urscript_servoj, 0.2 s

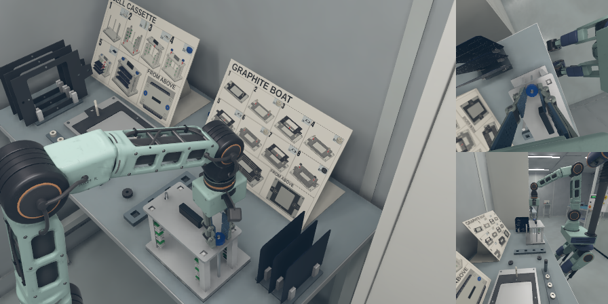R joints 14 1 13 113 1 66 90, 401 -5 185, -1 2 -100, -100 2 1, 29. Torso joints 324. Base. Camera -15 -565 1135, 44 56 -70, 79 -61 1
servoj([0.2509, 0.0170, 0.2274, 1.9798, 0.0137, 1.1512, 1.5636])
rq_move(202)
set_torso([0.324])
set_base([0.000, 0.000, 0.0000])

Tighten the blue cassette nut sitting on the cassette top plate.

servoj([0.2398, 0.0184, 0.2146, 1.9783, 0.0110, 1.1523, 2.0571])
rq_move(254)
